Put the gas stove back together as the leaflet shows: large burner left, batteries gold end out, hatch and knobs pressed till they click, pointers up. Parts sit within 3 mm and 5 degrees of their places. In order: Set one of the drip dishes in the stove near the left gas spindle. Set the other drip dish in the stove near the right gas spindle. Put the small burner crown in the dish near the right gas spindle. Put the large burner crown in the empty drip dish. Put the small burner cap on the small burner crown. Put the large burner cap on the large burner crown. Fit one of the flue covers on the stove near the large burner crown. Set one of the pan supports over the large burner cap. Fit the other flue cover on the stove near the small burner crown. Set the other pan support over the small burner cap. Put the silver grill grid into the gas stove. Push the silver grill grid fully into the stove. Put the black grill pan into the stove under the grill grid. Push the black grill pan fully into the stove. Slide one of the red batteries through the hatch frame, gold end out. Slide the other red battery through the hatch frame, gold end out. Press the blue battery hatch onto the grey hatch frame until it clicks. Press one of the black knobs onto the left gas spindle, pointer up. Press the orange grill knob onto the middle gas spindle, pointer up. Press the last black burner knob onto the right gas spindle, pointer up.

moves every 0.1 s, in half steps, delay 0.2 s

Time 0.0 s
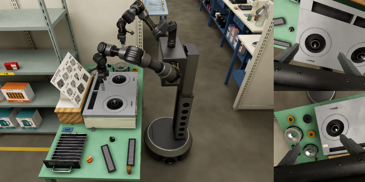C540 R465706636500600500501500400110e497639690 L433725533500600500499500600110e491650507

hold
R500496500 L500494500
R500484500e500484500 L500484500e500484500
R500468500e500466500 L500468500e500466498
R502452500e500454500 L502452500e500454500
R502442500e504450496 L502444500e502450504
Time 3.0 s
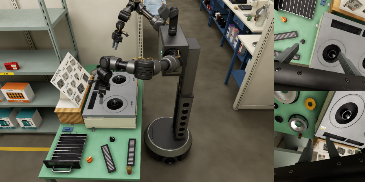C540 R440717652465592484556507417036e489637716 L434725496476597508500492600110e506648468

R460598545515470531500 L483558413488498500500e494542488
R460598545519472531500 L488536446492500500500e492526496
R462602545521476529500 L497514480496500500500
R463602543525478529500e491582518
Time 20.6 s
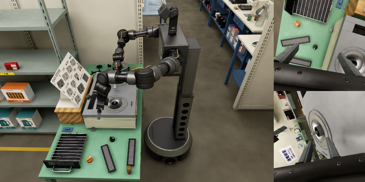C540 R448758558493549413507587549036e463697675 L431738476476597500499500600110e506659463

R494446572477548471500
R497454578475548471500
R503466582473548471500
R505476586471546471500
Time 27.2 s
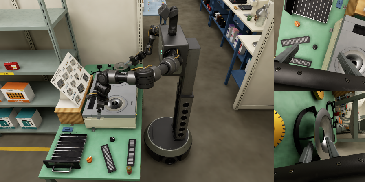C540 R457804713413542473460409488036e539721754 L431738476476597500499500600110e506659463

hold
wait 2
R500500500500500500464
hold
hold
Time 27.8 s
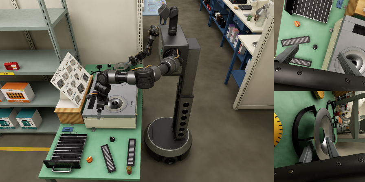C540 R456804713413542474459409488036e538722754 L431738476476597500499500600110e506659463

hold
hold
hold
R500502500
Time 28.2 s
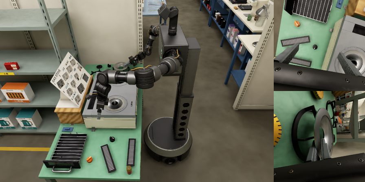C540 R455803713413541473461409488008e539722754 L431738476476597500499500600110e506659463

R500482500
R496458498e499462516
R484432487506508504500
R477420469510514508500
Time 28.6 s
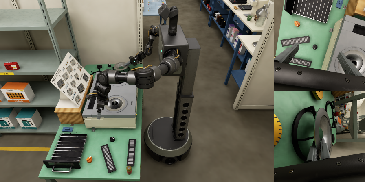C540 R456803713413541473460409488008e539721755 L431738476476597500499500600110e506659463

R474418447512520512500
R474416431512522514500
R477418421512522514500
R479420419510518512500
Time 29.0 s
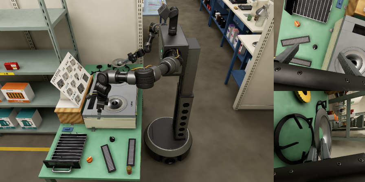C540 R452788707410540484462408486008e538716756 L431738476476597500499500600110e506659463

R481424417508514512500e456580444
R481422415506510512500e462594429
R481424411506506510500e479612413
R479426411504504508500e493622398
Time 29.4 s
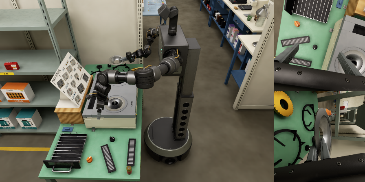C540 R448773693406533497467407484008e532729748 L431738476476597500499500600110e506659463

R477424411500498508500e500614388
R475424411498494508500e500600382
R473424409498488508500e494582384
R469426409496484508500e473552399
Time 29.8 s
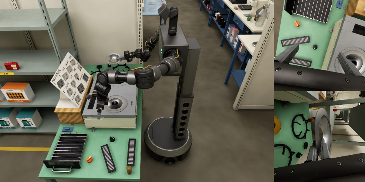C540 R443756673404528501473405483008e528752729 L431738476476597500499500600110e506659463

R463428411494480506500e442512438
R457428413492478506500
R451436422490476504500
R448446434490476504500
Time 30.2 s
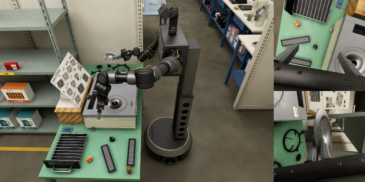C540 R437741654403523490479404484008e523763708 L431738476476597500499500600110e506659463

R457462457492482502500
R481484479
hold
R504502500
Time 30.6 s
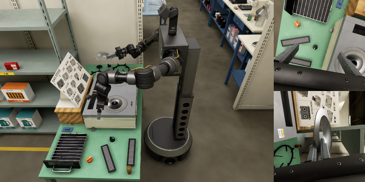C540 R426730640405520475483402488008e503745718 L431738476476597500499500600110e506659463

hold
hold
B492500509
B478500524
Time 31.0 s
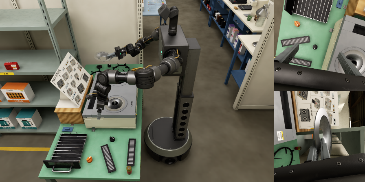C540 R426729639406520473483402488008e502742720 L431738476476597500499500600110e506659463

R506494496 L510496496 B463499542
B452498555
L525492492 B445497562
R516492498 B444497561
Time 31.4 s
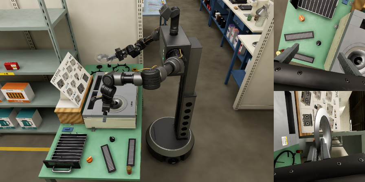C540 R428731634407521469483402487008e504742716 L440739471477597499495500600110e523659459

B451497553
B463498540
B479499522
R485508502 L482506503 B496500509
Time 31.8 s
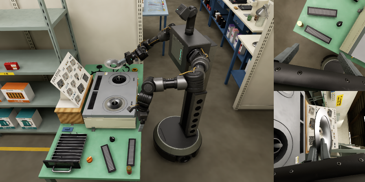C540 R452728608414519453487402484008e507743703 L494738450476597495477499597110e573659454

R489506501 L485506501 B511500514
L491504497 B525500532
R496502494 L498504493 B537501550
B544502562
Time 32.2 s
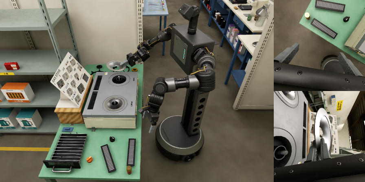C540 R457729600417519447487402484008e506742699 L509738446476597493470500596110e585659454

L501506492 B548503568
B548503566
B543502557
R502498504 B533501544
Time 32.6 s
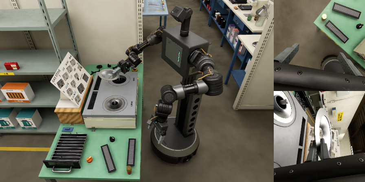C540 R444730567428520434490402481008e476742673 L522738423478597489454500589110e595659445

B522501530
R506496509 L504494508 B509500512
R504494511 L502494507 B506500491
B511500472
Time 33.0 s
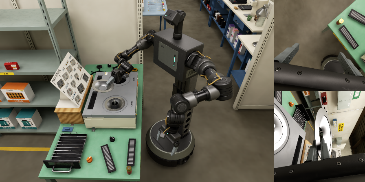C540 R436730538437520425493402480008e454743648 L534739407480597487443500582110e604659440

R495500506 L492498504 B519500457
B526499445
R488508497 L483506496 B530498435
L491502499 B533498431
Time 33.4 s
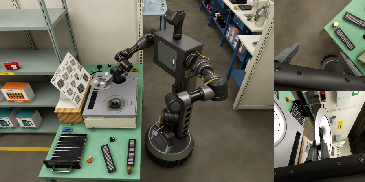C540 R431728547432519429492402481008e454742655 L520737409478597487448500585110e590659436

R502498505 B533498432
B530498437
R503498503 B525499446
B520499458
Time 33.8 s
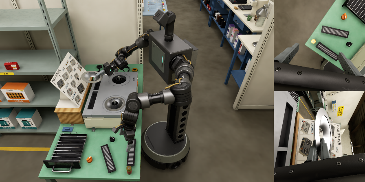C540 R413730567421520442488402482008e456742672 L475739416477597492464500593110e545659430

L507500498 B513500473
R505496495 L509500496
R507494496 L511496497
hold
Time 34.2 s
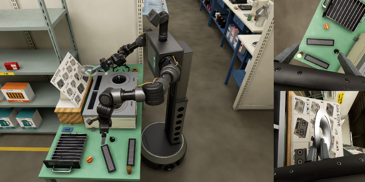C540 R401730588413520455486402485008e460742683 L439739429477597495479500598110e517659432

L504498499
hold
hold
hold
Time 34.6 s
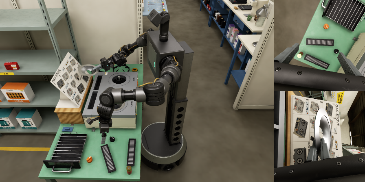C540 R403729588413520455486402485008e460742682 L441738429476597495479500598110e517659431

hold
hold
hold
hold
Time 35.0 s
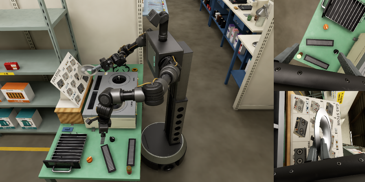C540 R402730588413520455486402485008e460742682 L440738429476597495479500598110e517659431

E499509
E497527
E495545
E494548
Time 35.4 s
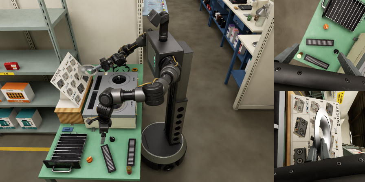C540 R402729588413520455486402485008e460742682 L440738429476597495479500598110e517659431

hold
hold
hold
hold
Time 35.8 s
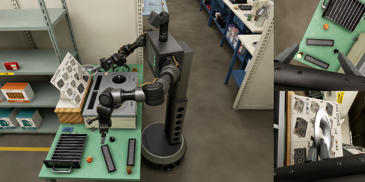C540 R402729588413520455486402485008e460742682 L440738429476597495479500598110e517659431

hold
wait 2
R497512512504490499500 L503518495500514498464
R494530525509480498500 L506538491501528496500
R493544540511474494500 L506550489501536496500e498536491
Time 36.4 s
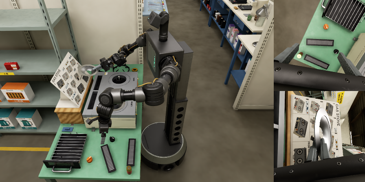C540 R402729588413520455486402485008e460742682 L440738429476597495479500598110e517659431

R513542552514466491500 L507558487500544498500e498548489
R534532569517462489500 L511570480501552496500e493550492
R558524574517458487500 L513576478500556498500
R573520571517456487500 L513576480500556498500
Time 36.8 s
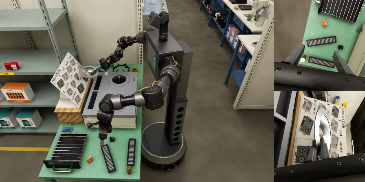C540 R402736594422525442487404475008e460722702 L441748427478598501503500600074e516666430

R582520563515456487500 L512576482502556500500e483544502
R590522558513456487500 L509578486504558501500e479548504
R596526548509456486500 L507580487503558503500
R600528540507456485500 L506580489503558505500
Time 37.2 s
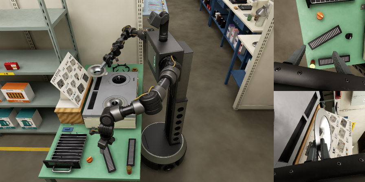C540 R415740608444538426489409461008e472704720 L444763423482598510541498591074e513674430

R603534533507454485500 L505580495503558507500
R607538527505454485500 L504580499505556507500e463560521
R596536521503460486500 L502578502505554507500e458568526
R577532515503468488500 L499572506505550507500
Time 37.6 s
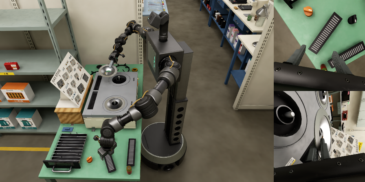C540 R435746617473547416494412452008e484697728 L445780421486597520574497567074e507684432

R548522506502480492500 L499548506503534507500
L500520502
L502502500500502502500
R504498501
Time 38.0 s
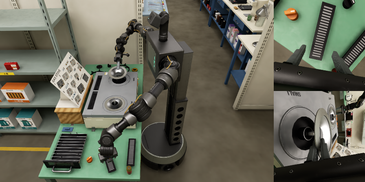C540 R450752620496550414498413450008e487695730 L445794422489596527592500538074e499696438

L500498500500500500500
R500500500
hold
hold
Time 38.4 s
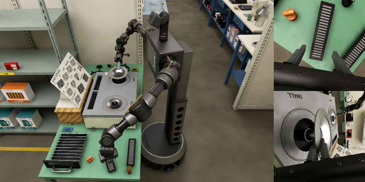C540 R451752620496550414498414450008e486695730 L445794422489596527593500537074e499696438

R502518498498500500500
R503538497
R501552496
R498550500498500502500
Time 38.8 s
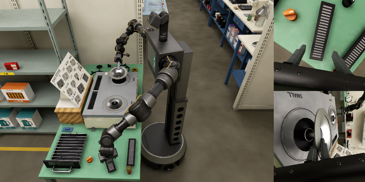C540 R451754620497550413498413450008e486696729 L445794422489596527593500537074e499696438

R500532500
R502512500500500500500
hold
hold
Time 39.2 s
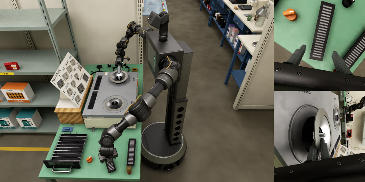C540 R451763620497549413498413451008e484700728 L445794422489596527593500537074e499696438

hold
hold
hold
R500498502
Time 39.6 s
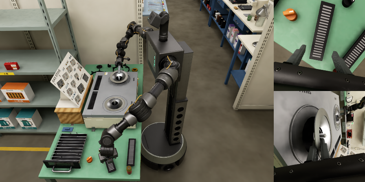C540 R451763619497549413498413451008e484700728 L445794421489596527593500537074e499696438

hold
hold
hold
R498502500
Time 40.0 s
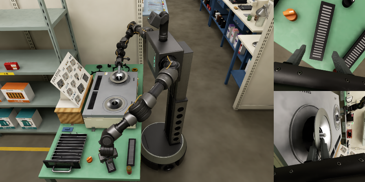C540 R451763620497549413498413451008e484700728 L445794422489596527593500537074e499696438

R500506500
R500510500
R500512500
R500512500
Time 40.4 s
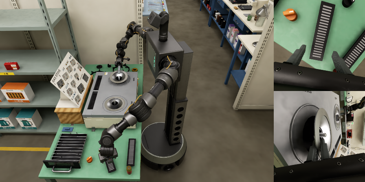C540 R451764620497549413498413451008e484701728 L445794422489596527593500537074e499696438

R502512498
R502510498
R500510500
R500512500
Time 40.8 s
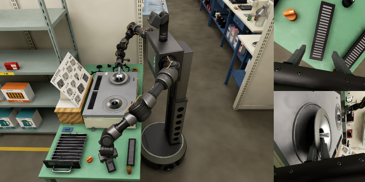C540 R451766619497549413498413451008e484702727 L445794422489596527593500537074e499696438

R500512500
R500508500
R500504500
hold
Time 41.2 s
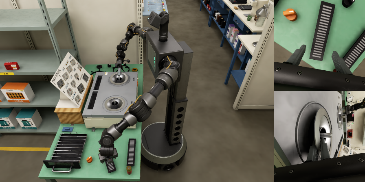C540 R451769619497549413498413451008e483703727 L445794422489596527593500537074e499696438

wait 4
R502500500
hold
hold
hold
